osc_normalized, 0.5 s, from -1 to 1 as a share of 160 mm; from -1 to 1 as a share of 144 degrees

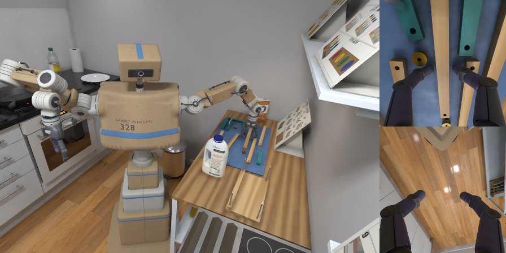R 294 -311 257, 1 0 -100, 80 61 0, 62, tips 0 -40 146, 0 39 147. L -135 731 25, 0 0 -100, 51 86 0, 32, tips 0 25 145, 0 -23 146. Base. Camera 1079 56 837, -85 17 -50, 16 98 7

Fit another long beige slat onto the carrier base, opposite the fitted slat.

[-0.001, -0.002, 0.000, 0.000, 0.000, 0.000, 0.02, 0.000, 0.000, 0.000, 0.000, 0.000, 0.000, 0.000, 0.000, 0.000, 0.000, 0.000, 0.000, 0.72, 0.000, -0.043, -0.001, 0.000, 0.055, -0.002, 0.000, 0.000, 0.000]
